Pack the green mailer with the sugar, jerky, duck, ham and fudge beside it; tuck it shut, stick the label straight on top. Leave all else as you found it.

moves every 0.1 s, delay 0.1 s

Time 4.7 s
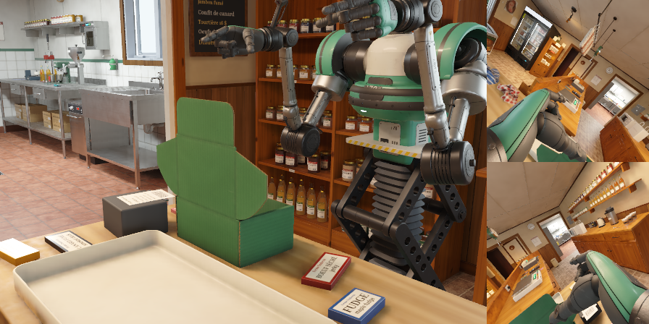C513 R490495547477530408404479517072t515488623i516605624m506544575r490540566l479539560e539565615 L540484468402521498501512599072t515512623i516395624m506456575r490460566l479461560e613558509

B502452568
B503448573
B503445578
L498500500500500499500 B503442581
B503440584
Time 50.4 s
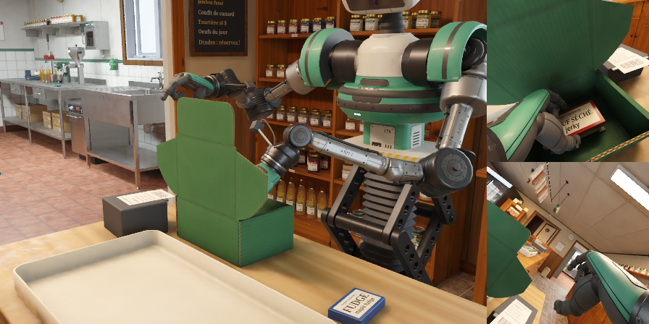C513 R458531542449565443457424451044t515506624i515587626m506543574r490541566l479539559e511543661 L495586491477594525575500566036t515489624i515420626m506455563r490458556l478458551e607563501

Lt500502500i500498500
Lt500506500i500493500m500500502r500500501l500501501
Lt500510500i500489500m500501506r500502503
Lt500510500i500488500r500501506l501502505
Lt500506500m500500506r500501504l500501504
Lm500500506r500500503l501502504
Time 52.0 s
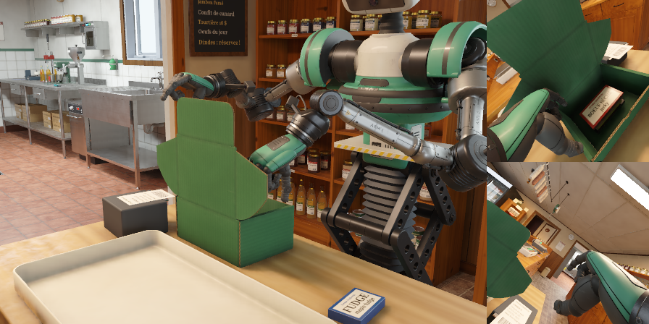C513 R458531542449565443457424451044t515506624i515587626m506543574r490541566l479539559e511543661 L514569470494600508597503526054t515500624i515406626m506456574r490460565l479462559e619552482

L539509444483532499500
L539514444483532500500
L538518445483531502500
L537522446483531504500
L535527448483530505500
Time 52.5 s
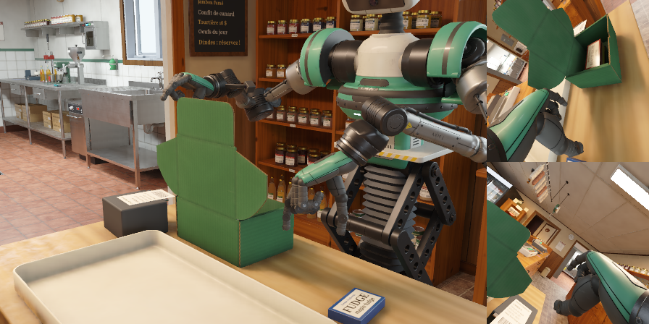C513 R457531542449565443457424451044t515506624i515587626m506543574r490541566l479539559e511543661 L534575440491598480595503470054t515500624i515406626m506456574r490460566l479461560e634546476

L531530452485528506500
L522532466489520505500
L512530481494511504500
L505519493497505501500
hold
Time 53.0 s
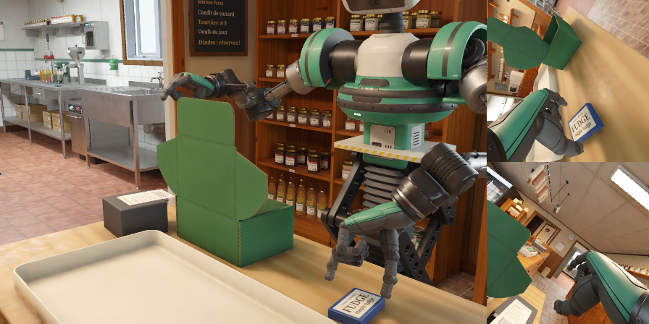C513 R458531542449565443457424451044t515506624i515587626m506543574r490541566l479539559e511543661 L546589422474591468579501439054t515500624i515406626m506456574r490460566l479461560e636546477

hold
L500500501
L500502500t500497500i500502500
L500509498t500491500i500507500
L500515496500501500500t500488500i500511500
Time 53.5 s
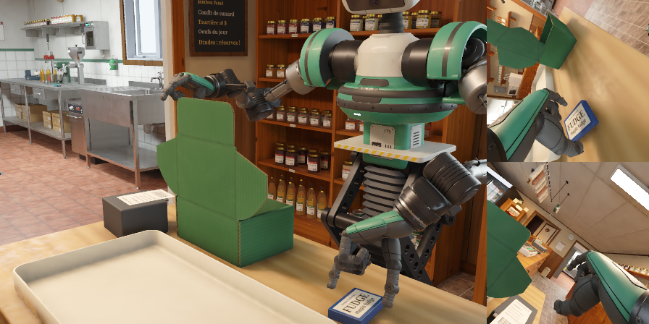C513 R458531542449565443457424451044t515506624i515587626m506543574r490541566l479539559e511543661 L546591422474591467578500438052t515499624i515407626m506456574r490460566l479461560e635547477

L500515497t500488500i500511500
L500510499t500489500i500511500
L500505500t501500500i500501500
Lt501498500i501503500m500500499r500500499l500500499
Lt501495500i501506500m500500497r500500497l500500497
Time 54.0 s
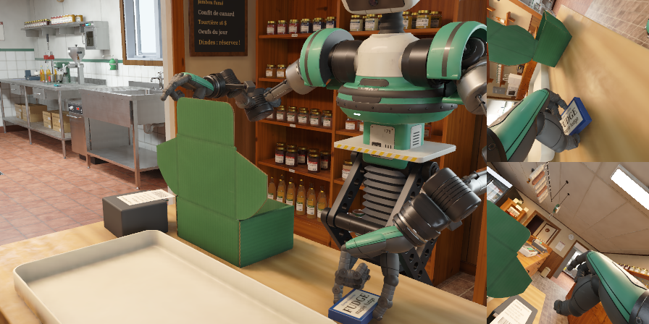C513 R458531542449565443457424452044t515506624i515587626m506543574r490541566l479539559e511543661 L546596421473591467578500437035t515487624i515418626m506456574r490460566l479461560e633548478

Ll501500497
Lt500491499i501510499m500500497r500500497
L501502500m500500497r500500497l501499498
Li501510499m500500497l500500498
Lt501492499m500500497r500500497l500500498
Lm500500497r500500497l500500498
hold
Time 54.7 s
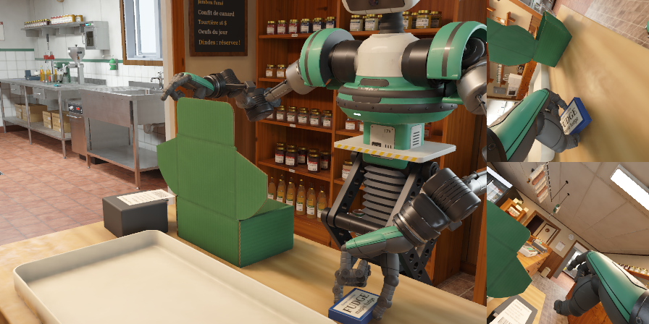C513 R458531542449565443457424451044t515506624i515587626m506543574r490541566l479539559e511543661 L546596421473591467578500437032t515485624i515420625m506456567r491460559l479460554e633548478

Rt500503500i500498500 L500499501m500500497r500499498l500499498
Rt500505500i500496500 L497487506501497499500
Ri500496500 L491473513503493498500m500500497l500499498
Rt500504500i500496500 L481463527508485497500m500499498r499499499
Rt500504500i500495500 L472462541512478497500
L466464549514473497500
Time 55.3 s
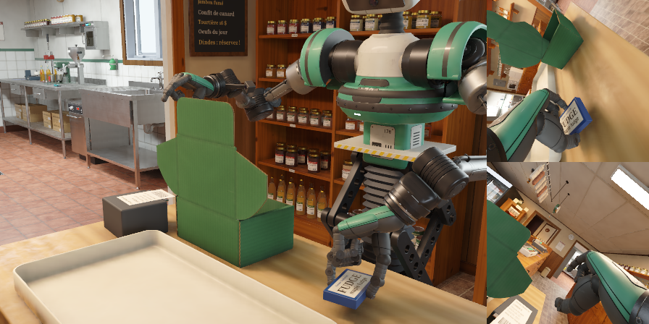C513 R458531542449565443457424451036t515512624i515582626m506543574r490541566l479539559e511543661 L540586429481594471586502450032t515485624i515420625m506456563r490459557l478459552e635547477

Rt500503500i499495500 L465467551515472499500t500491499r500499499l500499499
Rt500503500i499495500 L464470552516471501500
Rt500504500i500495500 L464472552516470503500
Rt500504500i500494500 L464473552516470505500
Rt500504500i500494500 L463475552516470506500
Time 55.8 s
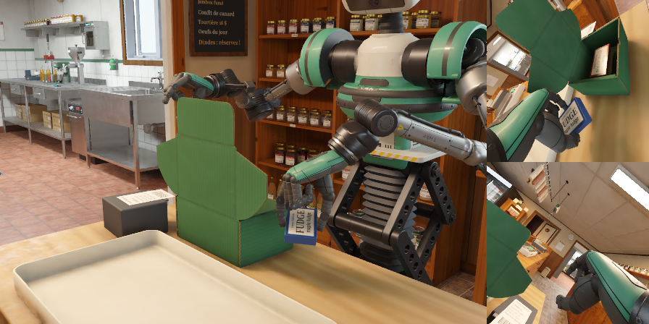C513 R457531542449565443457424451028t515516624i515575626m506543574r490541566l479539559e511543661 L524571453490599489599509494032t515485624i515420625m506455563r490458556l478458551e629550479

Rt500504500i500494500 L462481552516470509500
Rt500504500i500494500 L461487553516469511500
Rt500504500i500494500 L461497552515469513500
Rt500504500i500494500 L463506550513470514500
Rt500504500i500494500 L471514539509476512500
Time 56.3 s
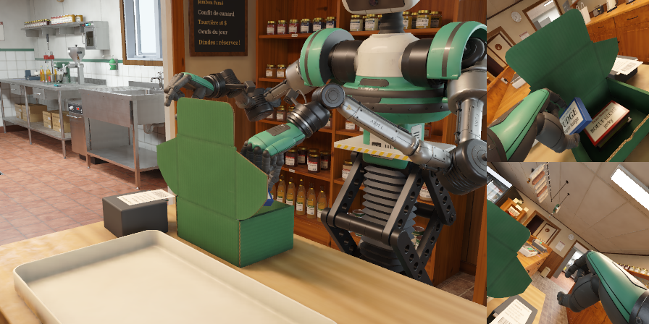C513 R457531542449565443457424451017t515522624i515566626m506543574r490541566l479539559e511543661 L501563483471595509582520554032t515485624i515420625m506455563r490458556l478458551e611561495

Rt500505500i501494500 L481517525506484509500
Rt500505500i501493500 L491513511503492505500
Rt500505500i501493500
Rt500505500i501493500
Rt500505500i501494499
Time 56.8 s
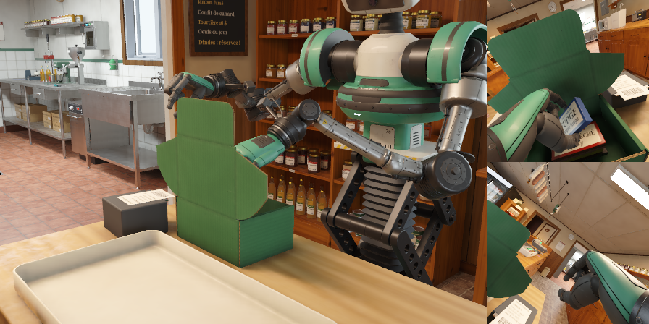C513 R457531542449565443457424451006t515529624i516556626m506543574r490541566l479539559e511543661 L494569493459591509567523571032t515485624i515420625m506455563r490458556l478458551e608566503

Rt500505500
Rt500505500
Rt500505500 L501502500501501498500e499497495
Rt500505500 L501507498506503493500e495490488
Rt500505500 L501513497510505489500t502491499r500499500e492485484
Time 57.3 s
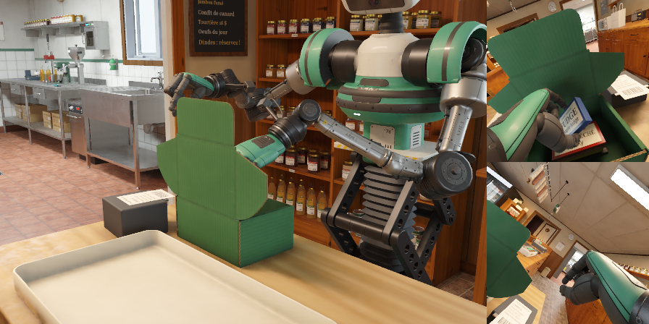C513 R457532542449565443457424451000t515536625i517551625m506544574r490541566l479539559e511543661 L494570493461592511568520570032t515485624i515420625m506455563r490458556l478458551e608564501

Rt500506500 L501515497509505489500e493488488
Rt500502499 L501517498506504492500
Rt501507497i501494498m500500498r500500499l500500499 L500517499504502496500
Rt500505498i500494499m500500497r500500497l500500497 L500517500502501498500
Rm500500497 L501517500
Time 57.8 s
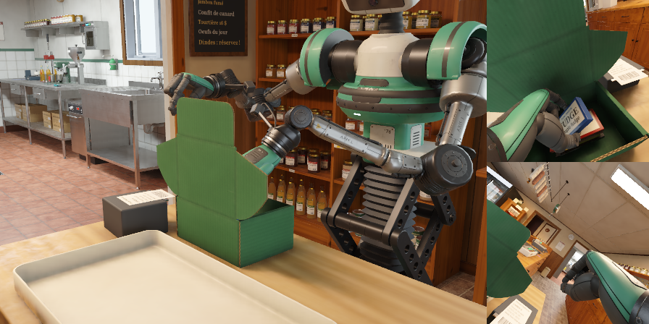C513 R457532542449565443457424451000t515540624i517551625m506544573r490541565l478539559e511543661 L494578492475594525574502567032t517485624i515420625m506455563r490457556l478458551e606561498

Rt500504499m500500497r500500497 L500515500501500499500
Rm500500497r500501498l501501498 L500509500
Rr500501498 Lt499492499
hold
Ri501496499m500500499
